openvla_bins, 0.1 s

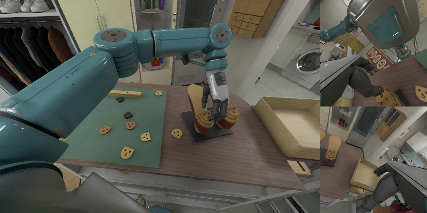R 500 27 126, 0 71 70, 45 -63 64, 96, tips 15 -12 123, 21 106 124, 4 106 125. L 170 15 410, 0 71 70, -21 -69 69, 44, tips 15 -18 124, 24 -77 125, 6 -77 125. Base. Head 27 45. Camera 511, 0 -71 -70

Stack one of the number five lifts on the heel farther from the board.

128 128 128 128 128 128 255 128 128 128 128 128 128 128 128 128 128 128 128 128 128 128 148 128 128 128 128 128 128 128 128 128 128 128 128 128 128
